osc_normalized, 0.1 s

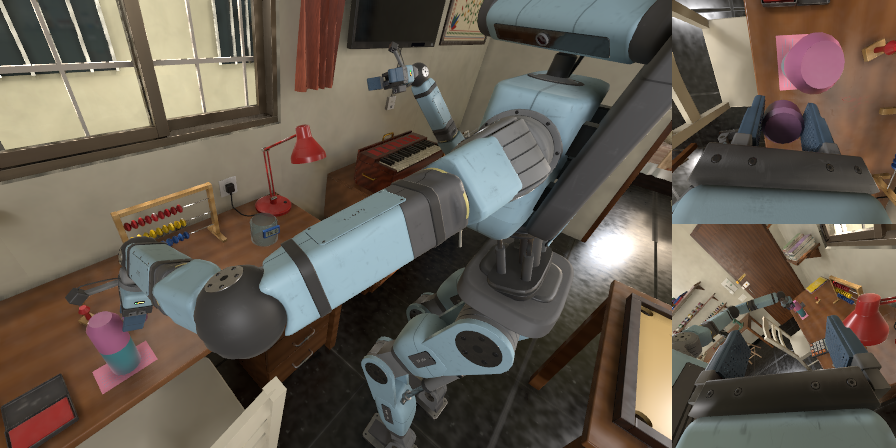R 552 -115 623, 20 98 -7, 87 -21 -44, 94. L 541 745 198, 8 33 -94, 97 -23 0, 45. Camera -44 781 813, 50 -63 -59, -73 -67 10

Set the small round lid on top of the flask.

[0.000, 0.000, 0.000, 0.000, 0.000, 0.000, -1.00, 0.047, 0.059, 0.092, 0.010, -0.007, -0.073, 0.21]
